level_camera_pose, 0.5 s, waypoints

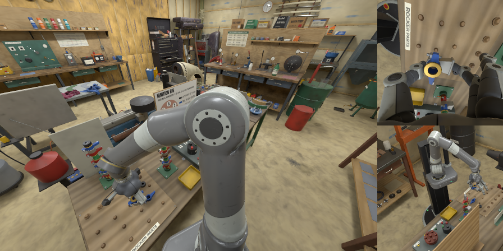R -259 636 281, -2 100 2, -85 -3 53, 55, tips 0 -41 176, 30 99 175, 0 37 178, -30 95 176. Camera 769, 0 60 80, 100 0 0
R435659320498600502415497553055t500500500i500500500m500500500r500500500

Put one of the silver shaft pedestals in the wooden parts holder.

R431676311497600501415497552041t500514497m500479495
